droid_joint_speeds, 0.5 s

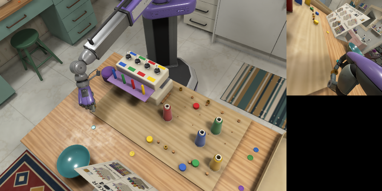R joints 41 83 248 31 -60 -57, 706 -447 41, 0 0 -100, 99 10 0, 0, tips 18 34 104, 19 60 104, 7 32 72, -8 28 65, -17 31 57. Torso joints 693. Base. Camera 1384 -127 1037, -58 -4 -81, 8 99 -11

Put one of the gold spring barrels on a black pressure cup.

[-0.13, 0.26, -0.093, -0.12, -0.17, 0.27, 1.00, 0.000, 0.000, 0.000, 0.000, 0.000, 0.000, 0.000, 0.000, 0.000, 0.000, 0.000, 0.000, 0.000, 0.000, 0.000, 0.000, 0.000, 0.000, 0.000]
